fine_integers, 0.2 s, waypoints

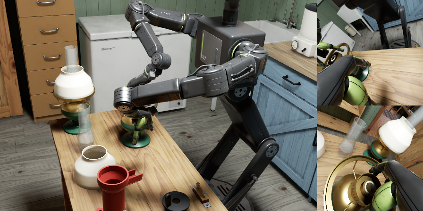R 419 -47 203, -2 2 -100, 83 -56 -2, 94, tips 15 -8 124, 23 101 125, 7 102 126, -10 40 66, -21 39 59. L 481 199 198, 0 0 -100, 76 65 -1, 96, tips 15 12 123, 24 -104 125, 7 -106 126, -10 -40 66, -21 -39 60. Base. Camera 879 1259 939, -35 -81 -48, -92 38 4
41893,-4746,20278,-27566,-14624,114,9428,1516,-774,12395,2341,10104,12538,677,10202,12556,-987,4009,6582,-2145,3930,5933,48074,19855,19793,-13077,-28539,81,9600,1482,1180,12295,2388,-10403,12490,656,-10586,12569,-979,-3985,6622,-2122,-3889,5957,0,0,0

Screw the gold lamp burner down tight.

41895,-4757,20384,-23291,-20752,27,9430,1516,-784,12392,2346,10133,12522,675,10261,12544,-994,4023,6564,-2081,3895,5947,48082,19872,19789,-13074,-28539,77,9600,1481,1213,12360,2398,-10595,12472,653,-10605,12567,-981,-3986,6635,-2096,-3890,6008,-4,4,0
